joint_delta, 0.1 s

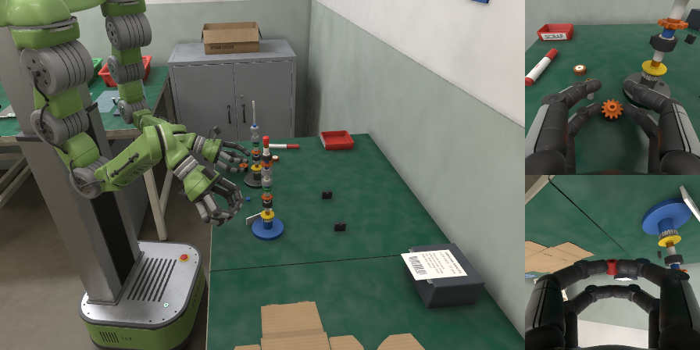R joints 17 -23 31 121 151 97 61, 501 -327 125, 71 -22 -67, 30 95 0, 7, tips 18 -11 130, 18 12 130, -18 5 129, -18 -5 130. L joints -41 -33 14 115 110 57 -44, 460 72 39, 93 1 -37, 1 -100 0, 28, tips 18 21 147, 18 -23 147, -18 -23 147, -18 23 147. Torso joints 643. Base. Camera 648 -979 678, -10 83 -55, 99 10 -2

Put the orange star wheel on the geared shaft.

R500500500500500500500493t500515490i503474479m500476481r500524481 L501500502501502502496499t500500500i500501500m500501500r500498500 B500500500
